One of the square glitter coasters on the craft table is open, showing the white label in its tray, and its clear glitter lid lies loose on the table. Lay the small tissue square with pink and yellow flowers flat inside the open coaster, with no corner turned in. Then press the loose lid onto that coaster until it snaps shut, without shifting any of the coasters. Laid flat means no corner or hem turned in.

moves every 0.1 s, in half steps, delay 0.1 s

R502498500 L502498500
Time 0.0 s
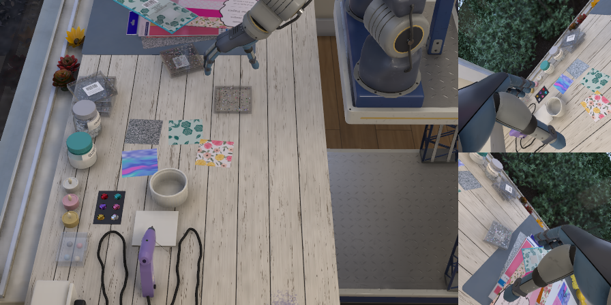C548 R501790668500600500400500503081t513490603i518589604m503590605r489590602e586687666 L497775562500600501600500497081t513510603i518411604m503411605r489410602e584687593

L502502498
L503512496496500497500
L504532491493500493500
L507554485491502486500
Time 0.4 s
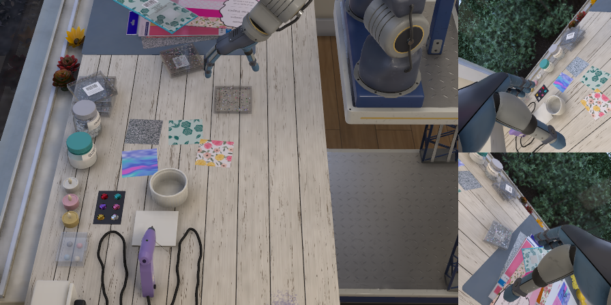C548 R501790668500600500400500503081t513490603i518589604m503590605r489590602e586687666 L497778561503600498600497497081t513510603i518411604m503411605r489410602e581688593

L509574477487504481500
L513590474486506479500e440514462
L517604475486508479500e437520447
L521610478487512481500e437528436
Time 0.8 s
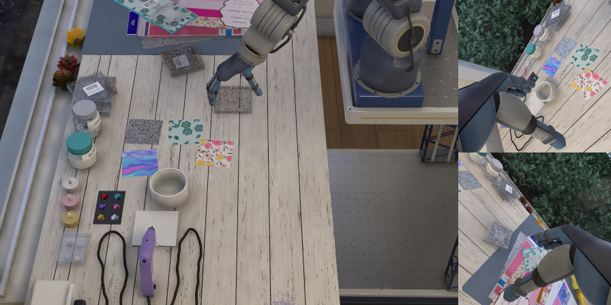C548 R501790668500600500400500503081t513490603i518589604m503590605r489590602e586687666 L500797555518598488598481494081t513510603i518411604m503411605r489410602e569691585

L519612487491516484500e439536429
L519608496494516489500e445542418
L517602507499518496500
L511590518504520503500
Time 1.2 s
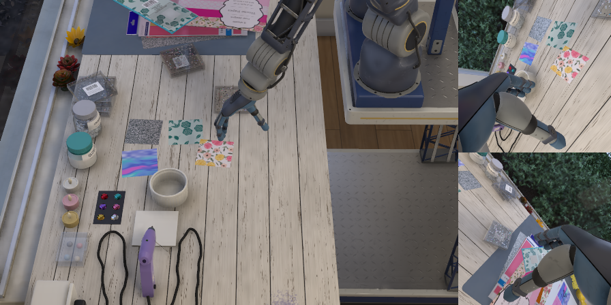C548 R501790668500600500400500503081t513490603i518589604m503590605r489590602e586687666 L504821554524595481595472483081t513510603i518411604m503411605r489410602e557700567

L505576527507518507500
L498558532510514512500
L493542533511512516500e499552422
L489526533511510518500
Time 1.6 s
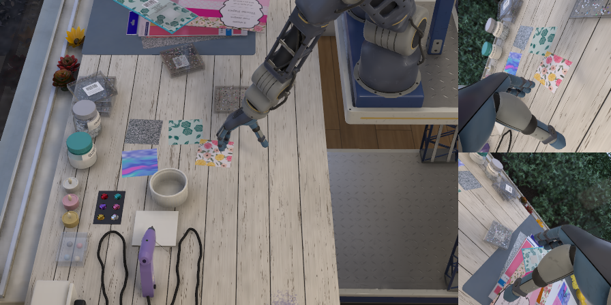C548 R501790668500600500400500503081t513490603i518589604m503590605r489590602e586687666 L503835561515598485594481471081t513510603i518411604m503411605r489410602e554711549

L488514528511506516500
L490508520507504514500
L494502511504502509500
L499500506
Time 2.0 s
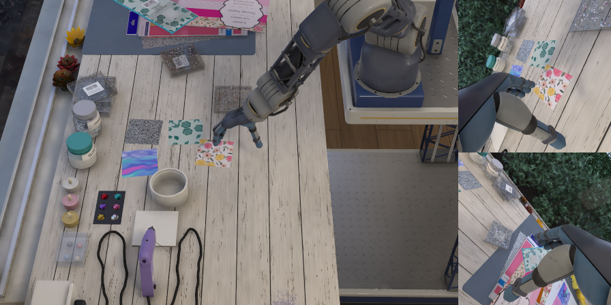C548 R501790668500600500400500503081t513490603i518589604m503590605r489590602e586687666 L500837566504599490594493467081t513510603i518411604m503411605r489410602e556718540

hold
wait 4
L504496501
hold
hold
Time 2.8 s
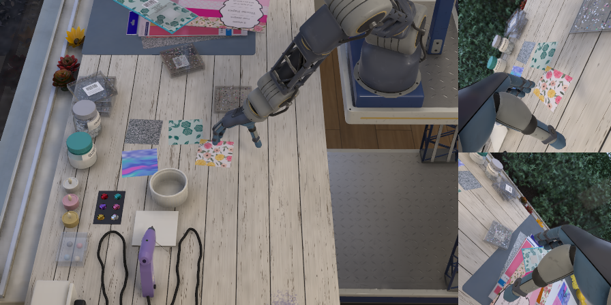C548 R501790668500600500400500503081t513490603i518589604m503590605r489590602e586687666 L500837566504599490594493467081t513510603i518411604m503411605r489410602e556718540

hold
L502514500
L502530500
L502544500
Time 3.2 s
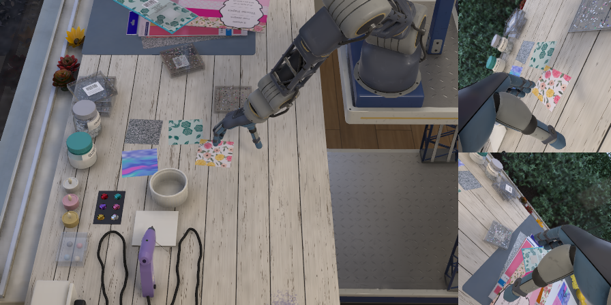C548 R501790668500600500400500503081t513490603i518589604m503590605r489590602e586687666 L500841566504599490594493466081t513510603i518411604m503411605r489410602e554720538

L504550501
L504548501
L502540500
L502530500
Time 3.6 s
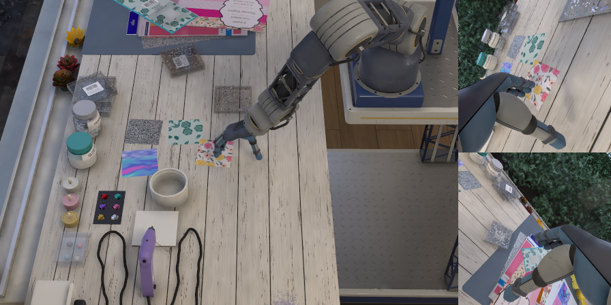C548 R501790668500600500400500503081t513490603i518589604m503590605r489590602e586687666 L501851566504599490594493466081t513510603i518411604m503411605r489410602e549730534

L502520500
hold
L502502500
hold
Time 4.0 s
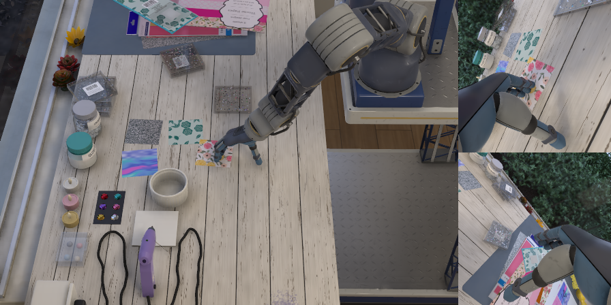C548 R501790668500600500400500503081t513490603i518589604m503590605r489590602e586687666 L501853566503599490594493466081t513510603i518411604m503411605r489410602e548733532

hold
L512502490
L525502478500502498500m500499501
L538500465500504498500
L548500457
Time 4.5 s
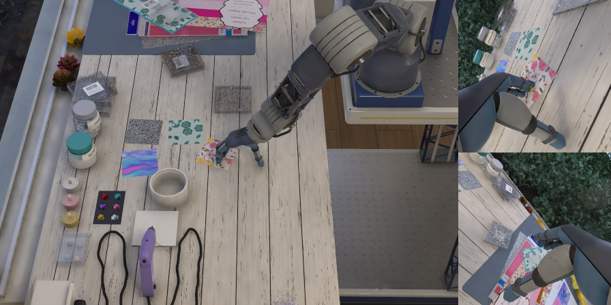C548 R501790668500600500400500503081t513490603i518589604m503590605r489590602e586687666 L504854563503600491594494465081t513510603i518411604m504407605r489410602e554733529

L557500448500504498500m499504501
L564500444500504498500m499505501
L569500440498504498500m500506501
L569500438498504498500m500506501
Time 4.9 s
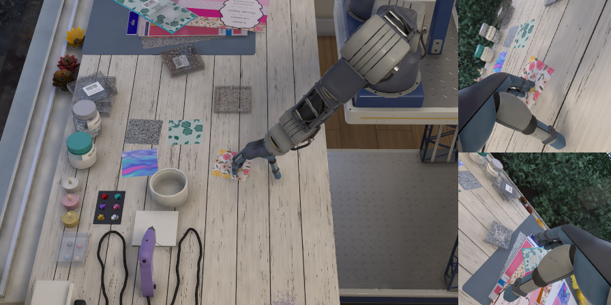C548 R501790668500600500400500503081t513490603i518589604m503590605r489590602e586687666 L515853552503600491593494463081t513510603i518411604m503408605r489410602e571733522

L569502438
L568502438500502498500m500505501
L569502438500502498500m500506501
L569502438
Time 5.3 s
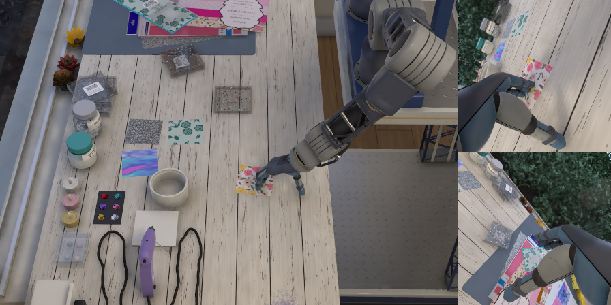C548 R501790668500600500400500503081t513490603i518589604m503590605r489590602e586687666 L529853539502600491592494460081t513510603i518411604m503409605r489410602e593736518

L569500440
L569500440
L571502441
L569502440m501504501
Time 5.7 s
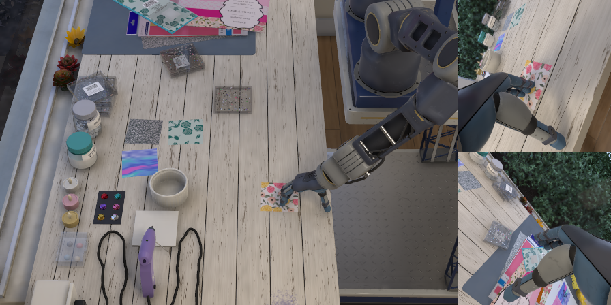C548 R501790668500600500400500503081t513490603i518589604m503590605r489590602e586687666 L543853527502600491591494460081t513511603i518411604m503411605r489410602e615740519

L569502440m501504502
L566502444e562516518
L559502451
L549502459499500496500e518496512
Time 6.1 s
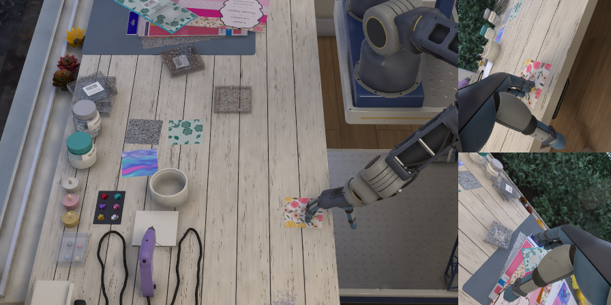C548 R501790668500600500400500503081t513490603i518589604m503590605r489590602e586687666 L556853515502600491591495460081t513511603i518411604m504409605r489410602e630745523

L539502469e499488506
L527500477498500498500m499507501e491484502
L515490487e489480504
L507482497e487474505
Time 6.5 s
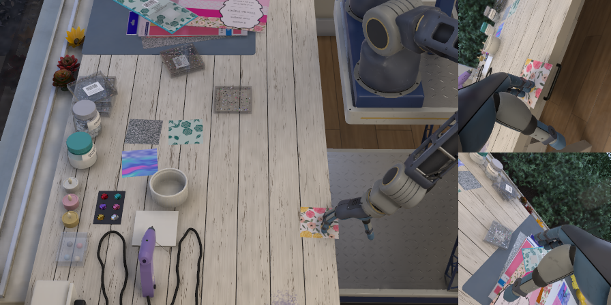C548 R501790668500600500400500503081t513490603i518589604m503590605r489590602e586687666 L563853509502600491591494460081t513511603i518411604m504412606r489410602e631743524

L502484502m500499500e491480504
L502492500m500496499
Lm500495499
hold
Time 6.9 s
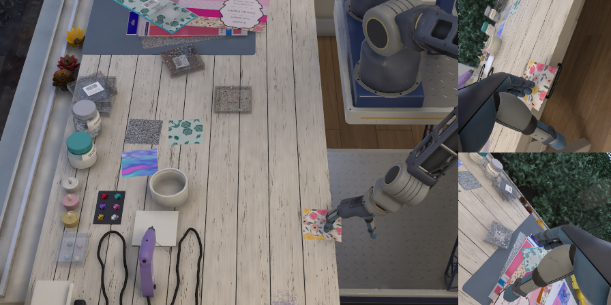C548 R501790668500600500400500503081t513490603i518589604m503590605r489590602e586687666 L563851508503599490591493460081t513511603i518411604m503413606r489410602e630740525

hold
Li499500500m500505500r500501500
Li498500500m500523496r500517501
Li496500500m501547477r501544490
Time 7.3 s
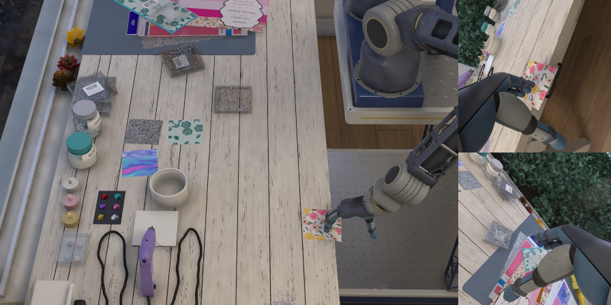C548 R501790668500600500400500503081t513490603i518589604m503590605r489590602e586687666 L563851508503599490591493460081t513511603i517411604m503418605r489414603e630740525

Li496500500m502545462r502554465
Lm502528466r502538456
Lm501509480
hold
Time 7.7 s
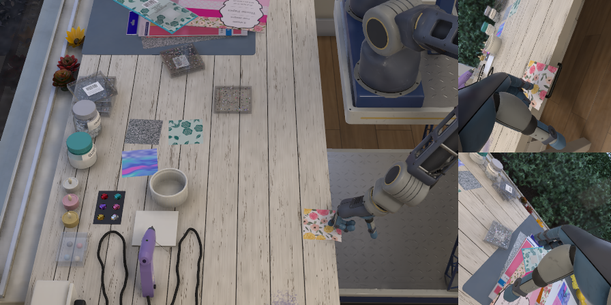C548 R501790668500600500400500503081t513490603i518589604m503590605r489590602e586687666 L563851508503599490591493460061t513511603i513412604m505463568r491467562e630740525

Lm500501495r500501495
L502500502502500502500t500495501i500505501m500500496r500499496
L501502504506496511500t500488501i500512501r500499497e500502500
L503506507508492522500t500487501i500512501e496504497
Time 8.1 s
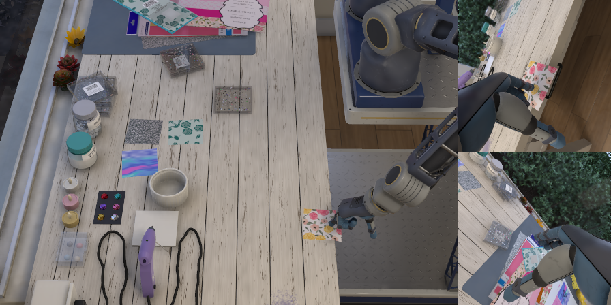C548 R501790668500600500400500503081t513490603i518589604m503590605r489590602e586687666 L563851509500600492592497461052t513506604i513418606m505463563r492466556e630741525

L501508504511490529500t500487500i500509499e501510496
L501508504512490531500t500488500i500508499e507520493
L499508506512488533500t500496500i500501500e509526494
L499510506512488533500t500494500i500506500m500500499r500500499e512532492
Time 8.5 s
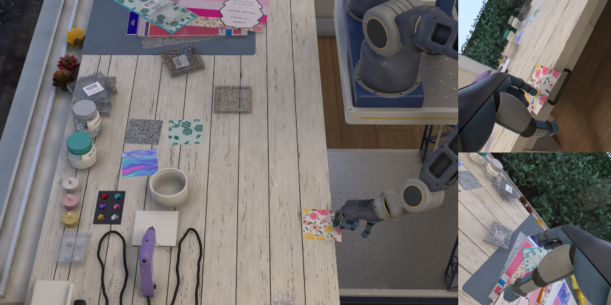C548 R501790668500600500400500503081t513490603i518589604m503590605r489590602e586687666 L562853510478598500593521469033t513491605i513429605m505463562r492466556e631744524

L499510506512488533500i500505500m500501500r500501500e512540490
L496510507512488533500t500497500i500504500m500500501r500501500e514542491
L496510507512488533500t500499500m500500501r500500501e512546490
L496510507512488533500t500494499i500507499m500500499r500499499e514548493
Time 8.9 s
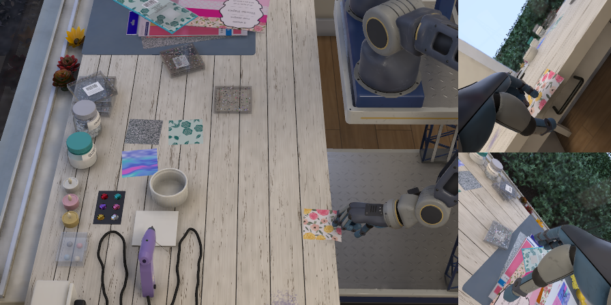C548 R501790668500600500400500503081t513490603i518589604m503590605r489590602e586687666 L560855512455589505587545480028t513489605i513433605m505464563r492467556e634753522

L496510509510488533500t500500499i500501500m500500499r500499500e512552492
L496510507510488533500t500494499i500507499r500500499e508556491
L496510509512490533500t500501500i500498500m500500501r500500501e507560493
L494510509514490533500t500501501e505564493
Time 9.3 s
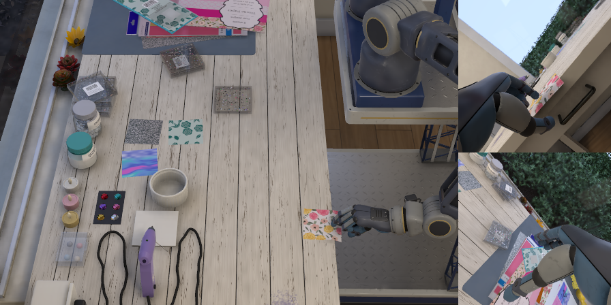C548 R501790668500600500400500503081t513490603i518589604m503590605r489590602e586687666 L559857513434575507574567492021t513485604i513438605m505464562r492466555e636765520

L493510507514490531500e507566497
L493510507512490531500e504566499
L497508505510492522500e502548500
hold
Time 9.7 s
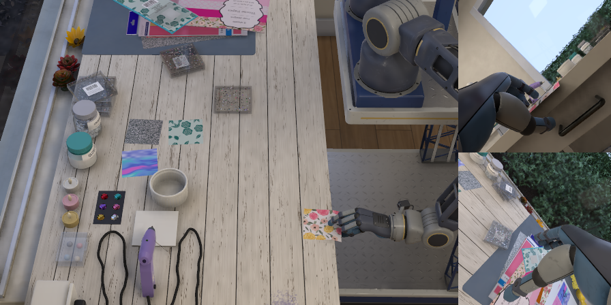C548 R501790668500600500400500503081t513490603i518589604m503590605r489590602e586687666 L557859515419558508559581504025t513487605i513435605m505464563r492466556e637778519

L500498500
hold
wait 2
L500498502t500494500i500505501
L500496502
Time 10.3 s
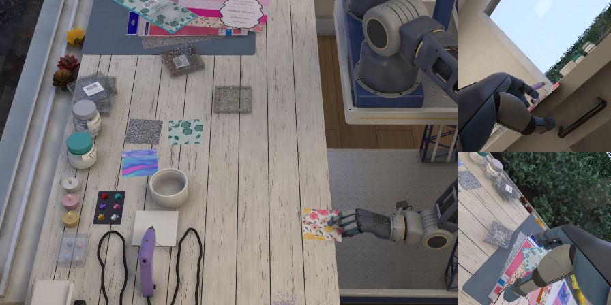C548 R501790668500600500400500503081t513490603i518589604m503590605r489590602e586687666 L556859515419558508558581504024t513486605i513435605m505464563r492466556e637778519

L500494500
L500494500t500495500i500507500
L500492500t500495500i500507500
L500490500i500507500
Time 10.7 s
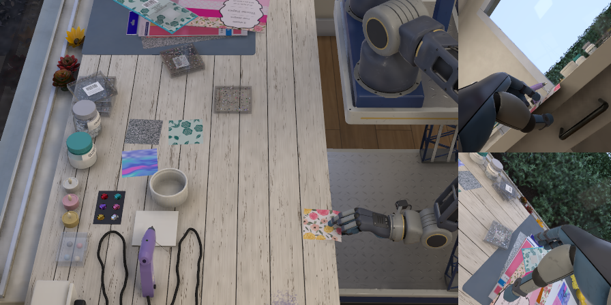C548 R501790668500600500400500503081t513490603i518589604m503590605r489590602e586687666 L556858515419558508558581504013t513480605i513443606m505464563r492466556e637777519

L502490500t500495500i500507500
L502490500t500495500i500508500
L502490500t500495500i501508500
L502490500t500495500i501508499
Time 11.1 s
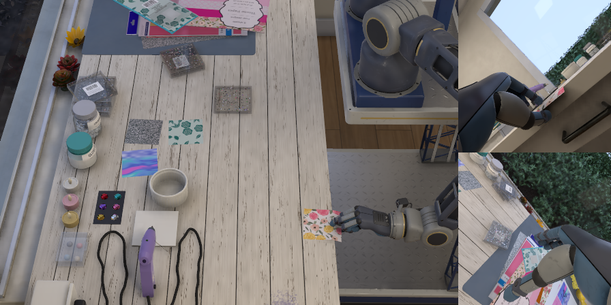C548 R501790668500600500400500503081t513490603i518589604m503590605r489590602e586687666 L556856515419558508558581504004t513474605i513451606m505464563r492466556e637775520

L502490500t500494500i501507499
L500490502t500494500
L500492502t500494500
L502494500t500494500i501504499
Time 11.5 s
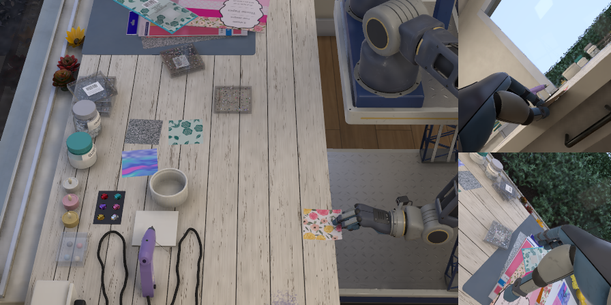C548 R501790668500600500400500503081t513490603i518589604m503590605r489590602e586687666 L556854515419558508558581504000t513468605i514457606m505464563r492466556e637774520

Lt500493499
Lt500492499
L500498500t500495499i500504499m500500499r500500499
Lt500495498
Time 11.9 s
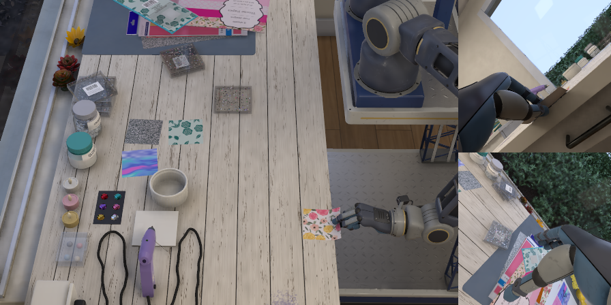C548 R501790668500600500400500503081t513490603i518589604m503590605r489590602e586687666 L556854515419558508558581504000t513467606i514456606m505464563r492466556e637773520

Lt500495498m500500498r500500498
hold
hold
hold
L500490502498500487500
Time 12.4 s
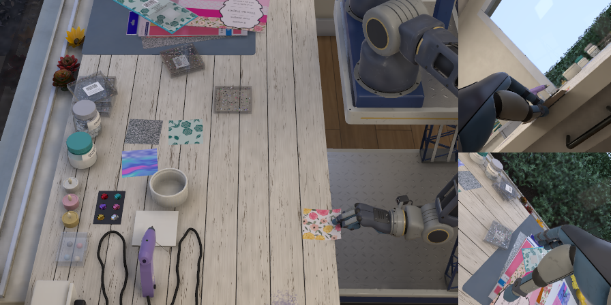C548 R501790668500600500400500503081t513490603i518589604m503590605r489590602e586687666 L556854515419558508558581504000t512467606i514456606m505464561r492466554e637773520

L496484501497500473500e493436503
L493482503495500464500e493424507
L493484503495500462500e490426508
L493482503495500462500e489428512
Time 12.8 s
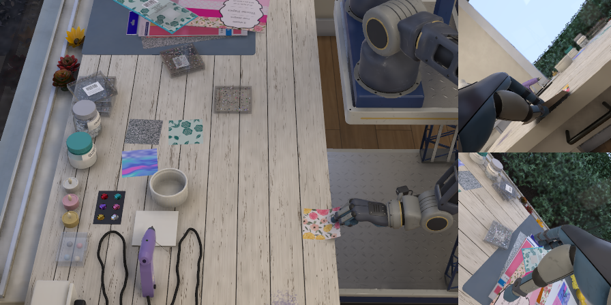C548 R501790668500600500400500503081t513490603i518589604m503590605r489590602e586687666 L555851515435576506576565502000t512467606i514456606m505464561r492466554e635759521

L491482504497500465500e485434511
L489482504497500465500e478434510
L487482502495500462500e464430509
L485480501495500462500e453430509
